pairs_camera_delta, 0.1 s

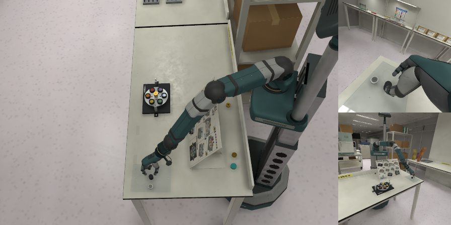R -99 319 1694, 3 81 59, -100 0 4, 21, tips 15 22 124, 15 72 126, 6 43 74. Base. Camera 2565, -6 -52 -85

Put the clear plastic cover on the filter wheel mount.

position x=+1 y=+6 z=+8 rotation rx=-6.2 ry=+2.8 rz=+5.5 grip=+1 thumb thumb_x=+0 thumb_y=+0 thumb_z=+0 index index_x=+0 index_y=-1 index_z=+0 middle middle_x=+0 middle_y=+0 middle_z=-1
